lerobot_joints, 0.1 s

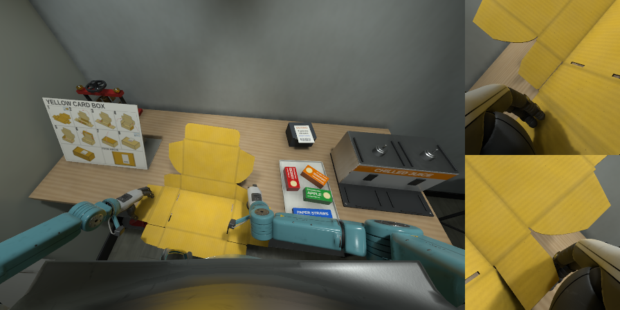R joints 28 24 -86 94 -18 -73 95, 360 -76 796, 13 -1 -99, 99 -6 13, 52, tips 15 14 124, 21 81 125, 4 81 125. L joints 0 56 -39 87 48 -15 2, 349 366 776, 2 0 -100, -93 37 -2, 82, tips 15 2 125, 21 -96 125, 4 -95 125. Torso joints 434. Base. Head 0 54. Camera 104 -1 1480, 58 0 -81, 0 -100 0
{"right_j1.pos": 28.2, "right_j2.pos": 23.6, "right_j3.pos": -85.9, "right_j4.pos": 94.3, "right_j5.pos": -18.0, "right_j6.pos": -73.0, "right_j7.pos": 94.5, "right_grip.pos": 54, "right_thumb_x.pos": 15.2, "right_thumb_y.pos": 13.9, "right_thumb_z.pos": 124.1, "right_index_x.pos": 20.6, "right_index_y.pos": 80.8, "right_index_z.pos": 125.2, "right_middle_x.pos": 4.0, "right_middle_y.pos": 80.7, "right_middle_z.pos": 124.9, "left_j1.pos": -0.3, "left_j2.pos": 56.2, "left_j3.pos": -39.3, "left_j4.pos": 86.7, "left_j5.pos": 47.7, "left_j6.pos": -15.1, "left_j7.pos": 1.9, "left_grip.pos": 86, "left_thumb_x.pos": 15.2, "left_thumb_y.pos": 1.8, "left_thumb_z.pos": 124.8, "left_index_x.pos": 21.2, "left_index_y.pos": -95.8, "left_index_z.pos": 125.1, "left_middle_x.pos": 4.3, "left_middle_y.pos": -95.4, "left_middle_z.pos": 125.0, "t1.pos": 433.5, "forward.pos": 0.0, "left.pos": 0.0, "turn_left.pos": 0.0, "pan.pos": 0.0, "tilt.pos": 54.5}

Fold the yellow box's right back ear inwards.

{"right_j1.pos": 25.7, "right_j2.pos": 21.5, "right_j3.pos": -88.7, "right_j4.pos": 98.9, "right_j5.pos": -25.1, "right_j6.pos": -80.6, "right_j7.pos": 96.4, "right_grip.pos": 54, "right_thumb_x.pos": 15.5, "right_thumb_y.pos": 13.7, "right_thumb_z.pos": 123.9, "right_index_x.pos": 21.0, "right_index_y.pos": 79.9, "right_index_z.pos": 125.9, "right_middle_x.pos": 4.0, "right_middle_y.pos": 80.8, "right_middle_z.pos": 124.8, "left_j1.pos": 1.7, "left_j2.pos": 55.4, "left_j3.pos": -42.2, "left_j4.pos": 84.5, "left_j5.pos": 49.8, "left_j6.pos": -16.5, "left_j7.pos": 0.5, "left_grip.pos": 82, "left_thumb_x.pos": 15.3, "left_thumb_y.pos": -0.2, "left_thumb_z.pos": 125.2, "left_index_x.pos": 21.2, "left_index_y.pos": -95.9, "left_index_z.pos": 125.1, "left_middle_x.pos": 3.3, "left_middle_y.pos": -92.4, "left_middle_z.pos": 128.0, "t1.pos": 433.4, "forward.pos": 0.1, "left.pos": 0.0, "turn_left.pos": 0.0, "pan.pos": 0.0, "tilt.pos": 54.5}
